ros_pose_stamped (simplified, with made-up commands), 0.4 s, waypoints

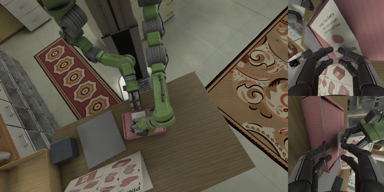R 509 -47 984, 88 -13 -46, 45 -6 89, 24, tips 18 -20 146, 18 20 146, -18 20 146, -18 -20 147. L 626 -82 973, -11 -58 -81, 59 62 -52, 10, tips 18 12 145, 18 -15 147, -18 -15 147, -18 15 147. Base. Camera 794 14 1771, -39 0 -92, 30 94 -13
right_pose: {position: {x: 0.5093, y: -0.0473, z: 0.9836}, orientation: {x: 0.645, y: 0.558, z: 0.341, w: 0.395}}
right_gripper: {position: 0.0242}
right_thumb: {thumb_x: 0.0183, thumb_y: -0.0199, thumb_z: 0.1465}
right_index: {index_x: 0.0184, index_y: 0.0203, index_z: 0.1463}
right_middle: {middle_x: -0.0184, middle_y: 0.0200, middle_z: 0.1463}
right_ring: {ring_x: -0.0184, ring_y: -0.0197, ring_z: 0.1468}
left_pose: {position: {x: 0.6259, y: -0.0822, z: 0.9729}, orientation: {x: 0.312, y: 0.898, z: -0.307, w: 0.046}}
left_gripper: {position: 0.0102}
left_thumb: {thumb_x: 0.0182, thumb_y: 0.0116, thumb_z: 0.1448}
left_index: {index_x: 0.0184, index_y: -0.0146, index_z: 0.1466}
left_middle: {middle_x: -0.0184, middle_y: -0.0148, middle_z: 0.1466}
left_ring: {ring_x: -0.0184, ring_y: 0.0151, ring_z: 0.1467}
base: {forward: 0.0000, left: 0.0000, turn_left: 0.000}

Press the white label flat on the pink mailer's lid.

right_pose: {position: {x: 0.5114, y: -0.0475, z: 0.9823}, orientation: {x: 0.645, y: 0.559, z: 0.340, w: 0.395}}
right_gripper: {position: 0.0237}
right_index: {index_x: 0.0184, index_y: 0.0205, index_z: 0.1462}
right_middle: {middle_x: -0.0184, middle_y: 0.0201, middle_z: 0.1463}
right_ring: {ring_x: -0.0184, ring_y: -0.0197, ring_z: 0.1465}
left_pose: {position: {x: 0.6278, y: -0.0828, z: 0.9709}, orientation: {x: 0.309, y: 0.899, z: -0.307, w: 0.048}}
left_gripper: {position: 0.0412}
left_thumb: {thumb_x: 0.0179, thumb_y: 0.0418, thumb_z: 0.1513}
left_index: {index_x: 0.0184, index_y: -0.0150, index_z: 0.1467}
left_middle: {middle_x: -0.0184, middle_y: -0.0152, middle_z: 0.1467}
left_ring: {ring_x: -0.0184, ring_y: 0.0154, ring_z: 0.1469}
base: {forward: 0.0004, left: 0.0000, turn_left: 0.000}
